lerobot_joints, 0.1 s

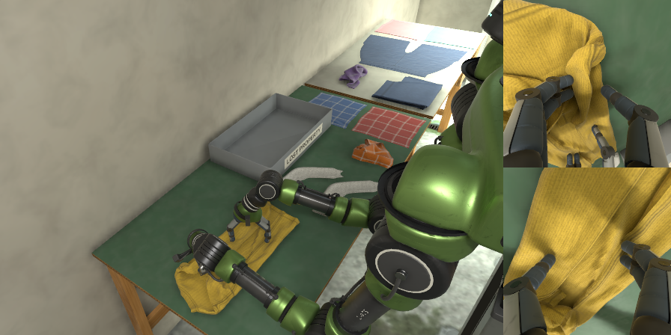R joints -21 17 88 12 -66 163, 591 -6 19, 0 0 -100, -80 -60 0, 97, tips 0 -57 146, 12 57 146, -12 57 146. L joints 1 10 94 29 -50 147, 653 166 36, 31 -15 -94, 85 -40 34, 40, tips 0 29 145, 12 -28 147, -12 -28 147. Torso joints 601. Base. Camera 39 663 1004, 48 -61 -62, -80 -59 -4
{"right_j1.pos": -20.8, "right_j2.pos": 16.7, "right_j3.pos": 87.7, "right_j4.pos": 11.6, "right_j5.pos": -66.1, "right_j6.pos": 162.6, "right_grip.pos": 77, "right_thumb_x.pos": 0.0, "right_thumb_y.pos": -56.9, "right_thumb_z.pos": 145.7, "right_index_x.pos": 11.5, "right_index_y.pos": 56.8, "right_index_z.pos": 146.3, "right_middle_x.pos": -11.5, "right_middle_y.pos": 56.9, "right_middle_z.pos": 146.3, "left_j1.pos": 0.7, "left_j2.pos": 9.7, "left_j3.pos": 93.7, "left_j4.pos": 29.4, "left_j5.pos": -50.1, "left_j6.pos": 146.6, "left_grip.pos": 32, "left_thumb_x.pos": 0.0, "left_thumb_y.pos": 29.2, "left_thumb_z.pos": 145.4, "left_index_x.pos": 11.5, "left_index_y.pos": -27.9, "left_index_z.pos": 146.9, "left_middle_x.pos": -11.5, "left_middle_y.pos": -27.6, "left_middle_z.pos": 146.7, "t1.pos": 601.4, "forward.pos": 0.0, "left.pos": 0.0, "turn_left.pos": 0.0}

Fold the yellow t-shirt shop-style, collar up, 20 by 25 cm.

{"right_j1.pos": -20.7, "right_j2.pos": 16.6, "right_j3.pos": 87.8, "right_j4.pos": 11.6, "right_j5.pos": -66.1, "right_j6.pos": 162.5, "right_grip.pos": 76, "right_thumb_x.pos": 0.0, "right_thumb_y.pos": -57.2, "right_thumb_z.pos": 145.6, "right_index_x.pos": 11.5, "right_index_y.pos": 55.4, "right_index_z.pos": 147.0, "right_middle_x.pos": -11.5, "right_middle_y.pos": 55.6, "right_middle_z.pos": 146.5, "left_j1.pos": 0.8, "left_j2.pos": 10.8, "left_j3.pos": 92.3, "left_j4.pos": 29.6, "left_j5.pos": -49.7, "left_j6.pos": 146.3, "left_grip.pos": 32, "left_thumb_x.pos": 0.0, "left_thumb_y.pos": 29.6, "left_thumb_z.pos": 145.8, "left_index_x.pos": 11.5, "left_index_y.pos": -27.8, "left_index_z.pos": 146.9, "left_middle_x.pos": -11.5, "left_middle_y.pos": -27.6, "left_middle_z.pos": 146.7, "t1.pos": 601.3, "forward.pos": 0.0, "left.pos": 0.0, "turn_left.pos": 0.0}
